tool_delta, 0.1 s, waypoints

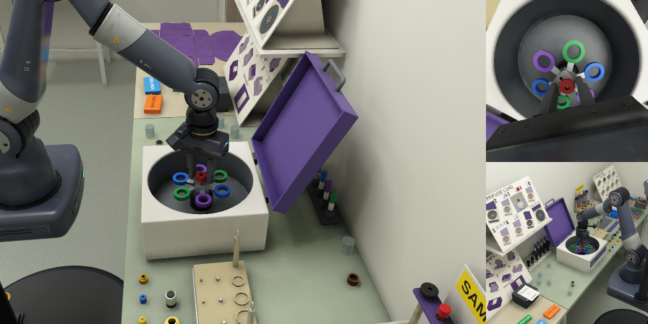R -60 662 803, -1 100 0, -93 -1 36, 34. Base. Camera 792, 3 61 79, 100 -6 0

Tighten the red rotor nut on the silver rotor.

R499500499501500417500 B500500500
